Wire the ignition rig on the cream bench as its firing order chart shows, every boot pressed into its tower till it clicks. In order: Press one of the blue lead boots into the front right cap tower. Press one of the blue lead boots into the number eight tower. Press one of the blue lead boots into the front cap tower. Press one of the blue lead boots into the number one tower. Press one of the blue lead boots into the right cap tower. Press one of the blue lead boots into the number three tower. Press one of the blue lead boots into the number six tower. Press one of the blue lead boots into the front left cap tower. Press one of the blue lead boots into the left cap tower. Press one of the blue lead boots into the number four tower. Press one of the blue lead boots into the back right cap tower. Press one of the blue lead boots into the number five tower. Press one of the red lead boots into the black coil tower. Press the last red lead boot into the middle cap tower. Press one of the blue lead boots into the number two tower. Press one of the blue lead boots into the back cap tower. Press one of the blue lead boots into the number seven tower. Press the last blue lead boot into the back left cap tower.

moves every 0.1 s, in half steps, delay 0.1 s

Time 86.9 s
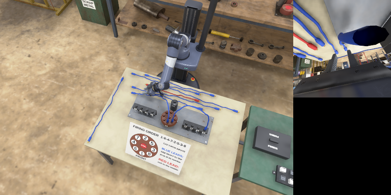C561 R487869468433571521470500404034e545758500

hold
hold
R467510506
R434520513499500498500
R417526515498498496500
R419526514
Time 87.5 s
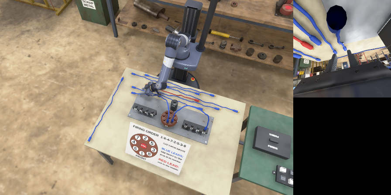C561 R480871470433571521470500404034e540760500

R424530514
R432534514500498500500
R457530509
R479526507
R496516502
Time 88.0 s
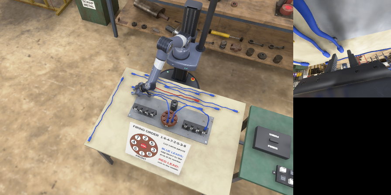C561 R462880473434572520472501404034e527768501

R501512502
hold
hold
R501498502
hold
